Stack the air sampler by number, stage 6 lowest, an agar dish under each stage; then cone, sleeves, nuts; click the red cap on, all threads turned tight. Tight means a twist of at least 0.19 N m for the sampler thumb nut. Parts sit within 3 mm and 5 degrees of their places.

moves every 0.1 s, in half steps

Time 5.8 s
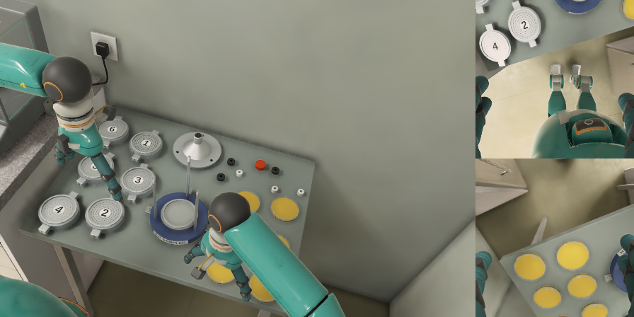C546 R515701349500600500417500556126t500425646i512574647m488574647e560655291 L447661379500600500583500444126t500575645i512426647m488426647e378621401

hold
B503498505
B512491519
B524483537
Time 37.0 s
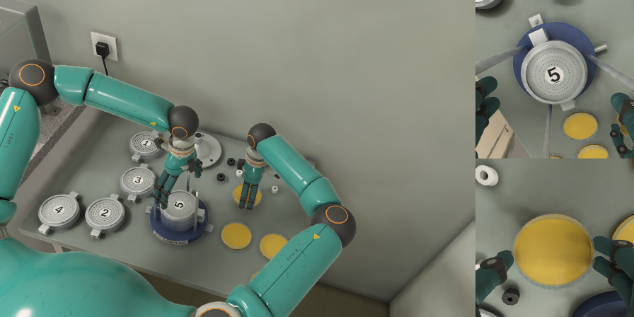C546 R536733431499600500486500401079t500450646i512545647m488546647e571669364 L488707413499600501564500577115t500567645i512435647m488435647e416634411

R495434498500498500500 L492388499500504500500e483452475
R493430497e496462500 L472398498500516500500e464456477
R491432496498498499500e494464499 L444414497500534500500
R486432496498498499500e490464502 L416440497499548502500
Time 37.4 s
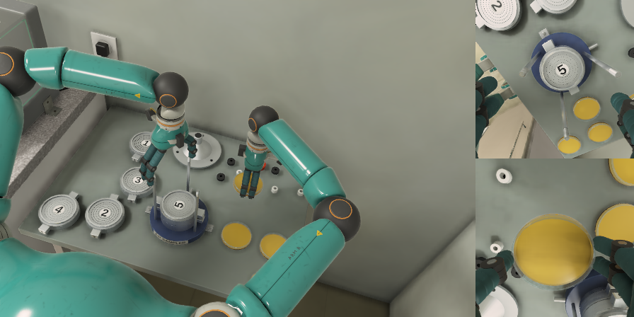C546 R534718430499600500487500401079t500450646i512545647m488546647e570662364 L480686413500600501576500565115t500567645i512435647m488435647e408625407

R481434494500496500500 L398468498499558502500
R479434493500496500500 L390488496498564499500
R475438491500494500500 L388498496498566499500
R470440489500494500500 L387500497499566502500
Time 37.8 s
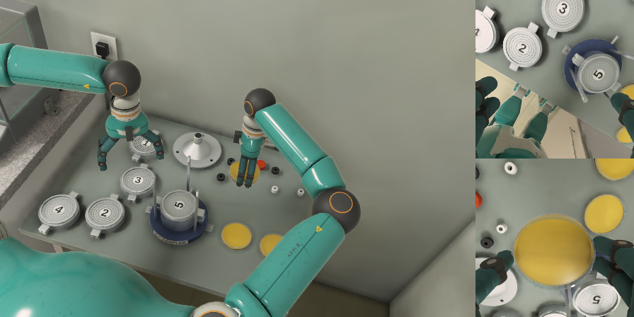C546 R529705428499600500491500400079t500450646i512545647m488546647e568656364 L456684412500600501597500523115t500567645i512435647m488435647e384628406

R465442486500494500500 L387500497499568502500e393526474
R459446484498492499500 L390500496499568502500
R454454481498490499500 L388500496499568502500
R447460481500490500500e480470504 L388506496499566502500
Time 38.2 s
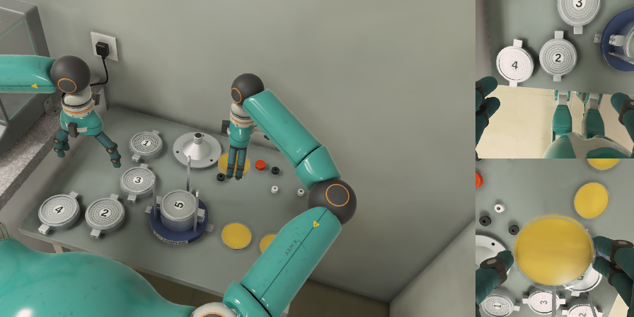C546 R520694425500600500497500400079t500450646i512545647m488546647e565650366 L432684411500600501596500474115t500567645i512435647m488435647e362635399

R444468479500490500500e480474506 L390514496500566500500
R440474477500488500500 L399530496500562500500
R438482477499486502500 L409554498499556502500
R438490477499488502500 L428578498499544502500
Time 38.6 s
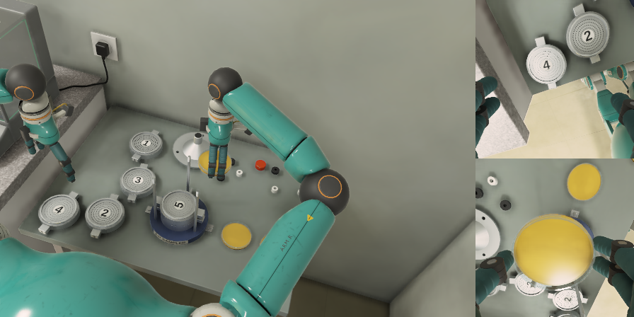C546 R507689420499600500506500400079t500450646i512545647m488546647e560646368 L411693410500600500577500436115t500567645i512435647m488435647e343644386

R436496476500488500500 L452594498499528502500
R436500476500488500500 L474606499499516502500
R440504477500488500500 L489610500500508500500
R448508479500490500500e477494512 L497608501
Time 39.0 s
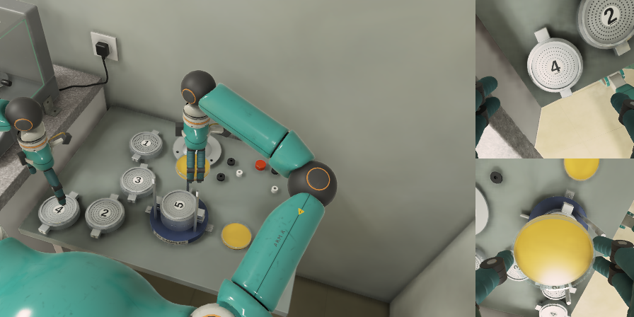C546 R494689414500600500515500401079t500450646i512545647m488546647e555645371 L405715410499600500569500428115t500567645i512435647m488435647e337650381

R457508483499490502500e480496511 L500602500
R470506489e482498510 L501584498
R481504494499496502500 L500556500
R489502495 L502530501
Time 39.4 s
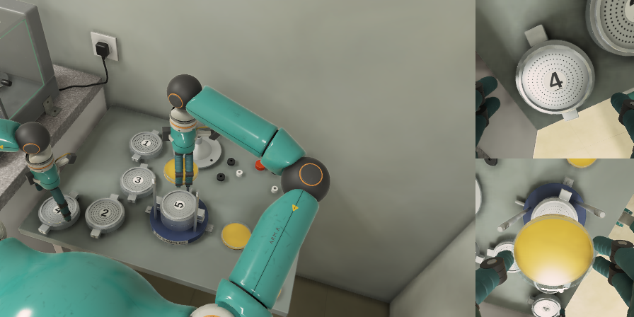C546 R488690412499600500519500402079t500450646i512545647m488546647e551645373 L405731410499600500569501428115t500567645i512435647m488435647e338653385

R495500498500498500500 L502510501
hold
hold
R503514499 L499504502
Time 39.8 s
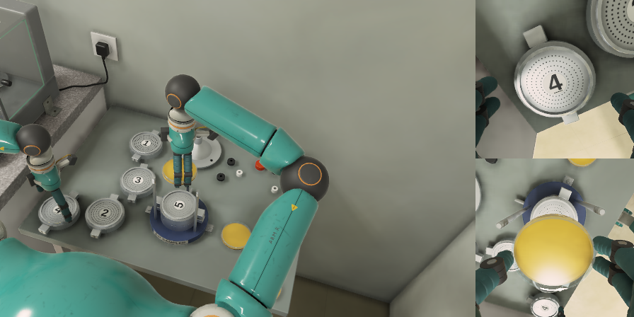C546 R488690412499600500520500402079t500450646i512545647m488546647e551645373 L406732410499600500569501428115t500567645i512435647m488435647e338653385

R503534499 L499512502
R503564499501502498500 L500522500e504498506
R502586501 L500528500e505500509
R502604501 L500528500501500498500e506502507
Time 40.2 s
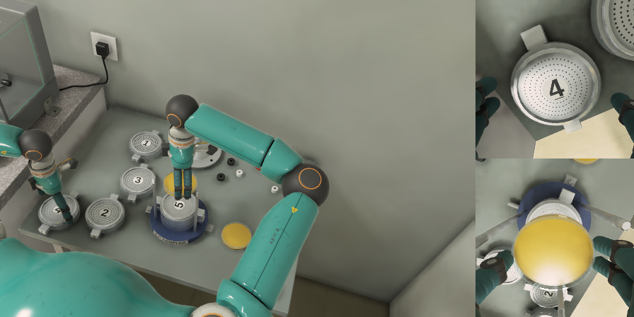C546 R488705412500600500519500402079t500450646i512545647m488546647e553651374 L405737410499600500569501428115t500567645i512435647m488435647e339653386

R500606500 L500528500
R501592498 L500526500
R500570500 L500524500
R500548500e501520503 L500518500
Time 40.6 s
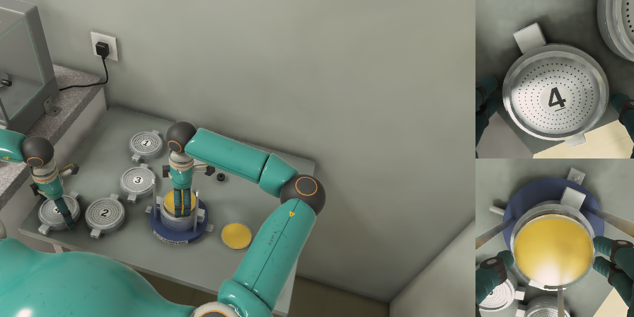C546 R488723411500600500519500402079t500450646i512545647m488546647e554661376 L405742410500600500569500428115t500567645i512435647m488435647e340654388

R500530500 L500512500
R500512500 L500508500
hold
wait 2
Rt500505500i500496500m500496500 Lt500491500i500507500m500508500
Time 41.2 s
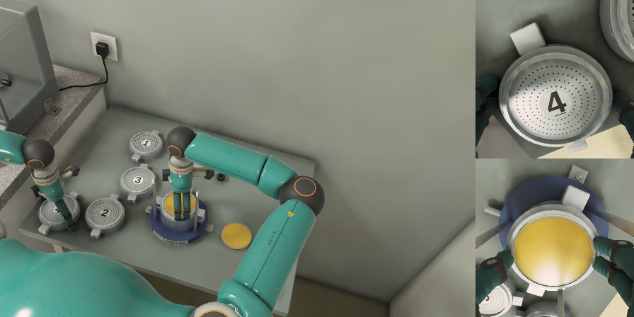C546 R488726411500600500519500402079t500450646i512545647m488546647e554662376 L406744410500600501569500428115t500567645i512435647m488435647e340655389

Rt500499500i500500501m500500501 Lt500487500i500511500m500511500
Rt500498500i500502500m500502500 Li500511500m500511500
Rt500497500i500503500m500503500 Lt500501500i500505500m500505500
Rt500497500i500504500m500504500 Lt500492502i500507501m500508501
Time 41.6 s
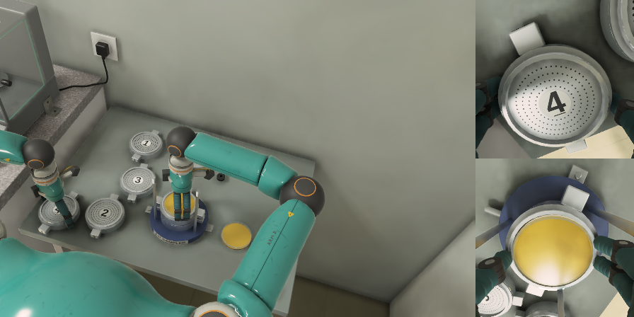C546 R488726411500600500519500402083t500447646i512547647m488548647e554663376 L406744410500600501569500428100t500560645i512443647m488443647e340655389

Rt500493500i500509500m500508500 Lt500477502i500516501m500517501
Rt500493500 Lt500464499i500524500m500525500
Rt500497500
Rt500501500 Lt500463497i500529499m500529499
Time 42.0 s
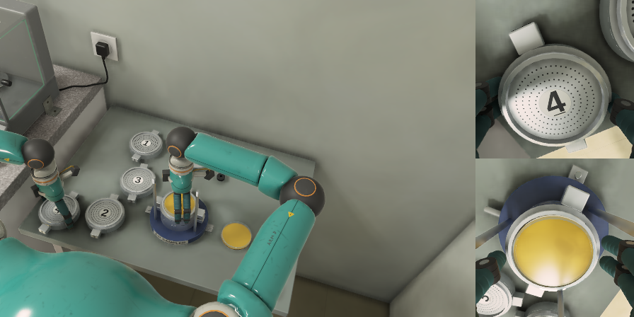C546 R488726411500600500519500402097t500442646i512556647m488555647e554663376 L406744410500600500569500428096t500557646i512444647m488444647e340655389

hold
R500494500 L500492500
R500484500 L500480500
R500464500 L500456500
R500442500 L503428499
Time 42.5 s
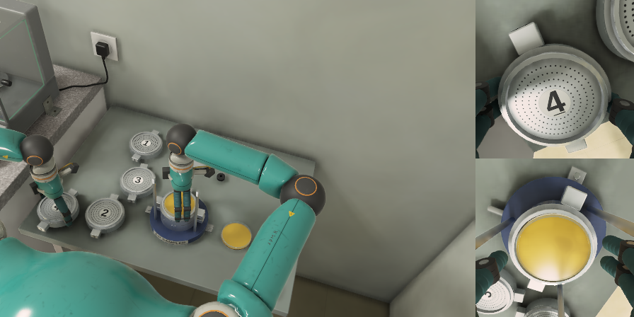C546 R488722411499600500519500402096t500443646i512556647m488556647e554661376 L406739410500600501569500428096t500557646i512444647m488444647e339654387

R500422500 L507404499500496500500
R500412500e493448492 L512396499500492500500
R500406500 L517394501499488502500
R501402498 L526394501499484502500
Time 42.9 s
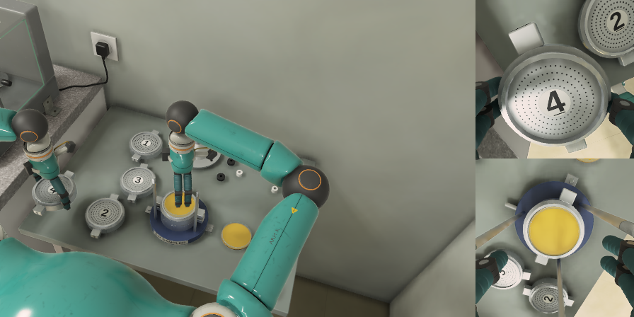C546 R488704412500600500519500402096t500443646i512556647m488556647e553651374 L408718410500600501573500432096t500557646i512444647m488444647e338650384

R511406496 L540398503500478500500
R525414494 L552406501500470500500e541466536
R544448489 L567414502498462499500e556458545
R565500483 L580428503498454499500e569456551
